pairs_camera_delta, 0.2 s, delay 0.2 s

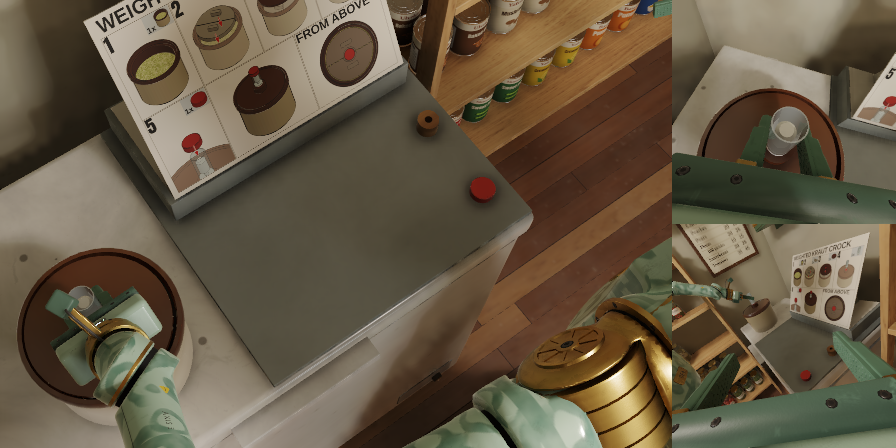R 434 -233 1162, -97 21 12, -10 -81 58, 110. L -306 100 1117, -48 -28 83, 78 -56 26, 31. Base. Camera 2133, 2 -41 -91

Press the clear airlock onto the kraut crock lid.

R: position x=+1 y=+0 z=+0 | L: position x=+2 y=-1 z=-3 rotation rx=-0.2 ry=+0.4 rz=-0.2 grip=-30 | base forward=+0 left=+0 turn_left=+0.0
